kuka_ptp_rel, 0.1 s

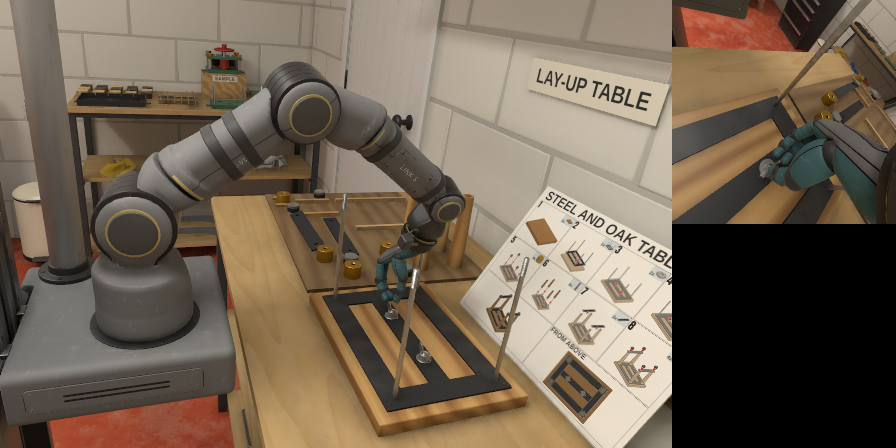R joints 7 45 14 83 10 62 -109, 489 64 74, 1 -29 -96, -31 91 -28, 12, tips 13 29 103, 20 53 105, 5 54 105. Torso joints 582. Base. Camera 90 -668 571, 32 86 -40, 95 -31 9

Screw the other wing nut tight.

PTP_REL {A1 -1.18, A2 0.76, A3 0.51, A4 -1.24, A5 -4.08, A6 2.91, A7 -8.96}
GRIP(15.4)
SET_thumb({thumb_x -1.0, thumb_y -5.6, thumb_z 2.2})
SET_index({index_x 0.0, index_y 0.9, index_z 1.3})
SET_middle({middle_x 0.0, middle_y 1.1, middle_z 0.9})
